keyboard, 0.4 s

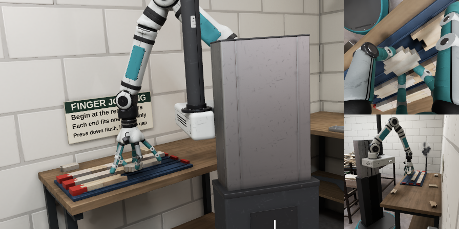R -179 376 1229, 0 100 1, -56 -1 83, 47, tips 0 -31 147, 101 -33 139, 19 26 147, -18 26 147, -100 -33 139. Base. Camera 439, -1 15 99, 100 7 0

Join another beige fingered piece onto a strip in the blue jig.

> a9 f3 s6 j1 x15 ring -1 0 0
